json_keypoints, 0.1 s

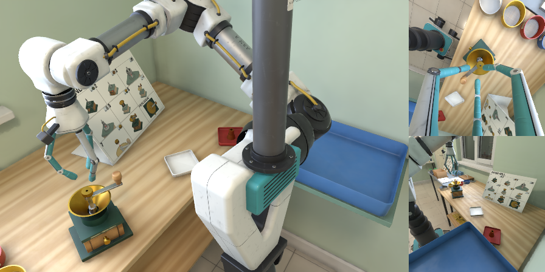R 408 168 254, 0 0 -100, 100 9 0, 37, tips 0 -26 199, 21 11 199, -20 14 199. Base. Camera -174 364 788, 54 -58 -61, -73 -68 0
{"arm": {"points": [408.0, 167.4, 374.0, 379.9, 165.5, 253.9, 436.6, 170.4, 254.0], "thumb": [0.0, -26.0, 199.2], "index": [21.2, 11.2, 199.0], "middle": [-20.4, 13.8, 198.7]}, "base": [0.0, 0.0, 0.000]}

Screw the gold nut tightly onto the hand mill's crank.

{"arm": {"points": [371.4, 151.1, 411.5, 337.6, 143.9, 291.6, 404.1, 158.7, 291.3], "thumb": [0.0, -32.7, 199.3], "index": [28.7, 16.2, 199.0], "middle": [-27.8, 16.6, 198.7]}, "base": [0.2, 0.0, 0.000]}
